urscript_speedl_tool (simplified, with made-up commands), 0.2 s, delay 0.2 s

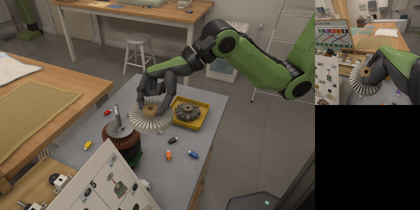R -19 332 400, -29 80 -53, -89 -2 46, 21, tips 16 22 124, 15 71 125, 7 45 63, -10 43 56. Camera 594, -1 63 78, 100 1 0

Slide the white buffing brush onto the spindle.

speedl(in_tool([0.033, 0.167, -0.005, -0.14, 0.02, 0.20]), a=5)
rq_move(239)
set_thumb([0.000, 0.000, 0.000])
set_index([0.000, 0.000, 0.000])
set_middle([0.000, 0.000, 0.000])
set_ring([0.000, 0.000, 0.000])
